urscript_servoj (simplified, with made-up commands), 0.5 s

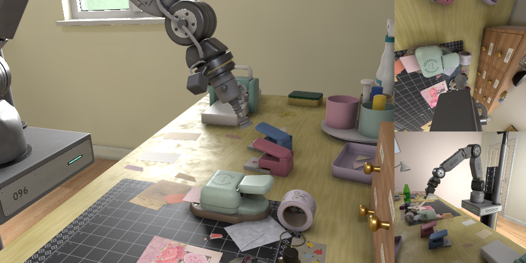R joints -30 24 -23 107 9 22 -99, 600 84 1002, 48 -1 -88, 86 22 47, 40. Torso joints 492. Camera 755 -505 1220, -37 86 -35, 93 37 -5
servoj([-0.5170, 0.4269, -0.3930, 1.8702, 0.1526, 0.3843, -1.7261])
rq_move(0)
set_torso([0.492])

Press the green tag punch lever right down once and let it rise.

servoj([-0.6033, 0.3428, -0.4603, 1.9788, 0.0880, 0.2808, -1.6608])
